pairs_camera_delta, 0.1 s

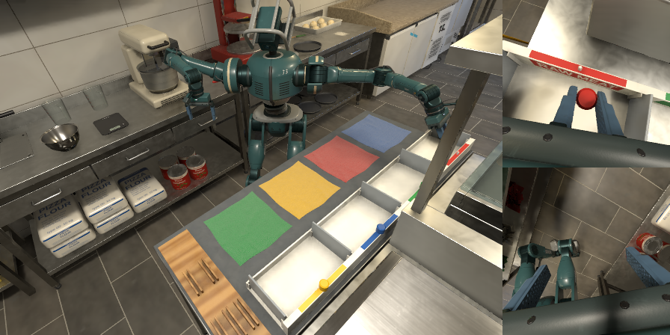R -241 -249 1377, 9 75 65, -98 -6 20, 110. L 823 -123 1178, 47 86 20, -71 51 -49, 27. Base. Camera 876, -9 -75 -65

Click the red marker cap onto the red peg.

R: position x=+0 y=+1 z=+0 rotation rx=+0.1 ry=+0.0 rz=+0.0 | L: position x=-1 y=+1 z=+0 rotation rx=+0.1 ry=+0.0 rz=+0.0 grip=-27 | base forward=-10 left=+9 turn_left=-0.1
